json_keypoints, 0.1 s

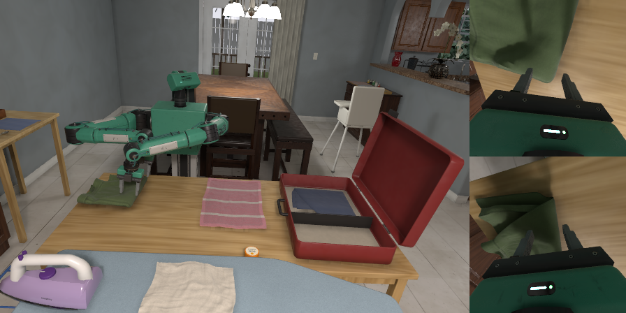R 451 -148 876, 0 -15 -99, 1 99 -15, 61. L 638 -152 873, 0 -15 -99, 1 99 -15, 62. Base. Camera 1878 300 1633, -91 3 -41, 0 100 6
{"right": {"points": [451.2, -130.2, 994.5, 451.0, -188.0, 881.8, 451.6, -107.7, 869.9]}, "left": {"points": [638.0, -134.7, 991.4, 638.3, -111.9, 866.7, 637.7, -192.7, 878.7]}, "base": [0.0, 0.0, 0.000]}

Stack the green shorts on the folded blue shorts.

{"right": {"points": [451.8, -129.1, 994.6, 451.4, -186.7, 881.8, 452.1, -106.3, 870.0]}, "left": {"points": [638.0, -132.5, 991.3, 638.3, -109.7, 866.6, 637.6, -190.5, 878.6]}, "base": [0.1, 0.2, 0.000]}
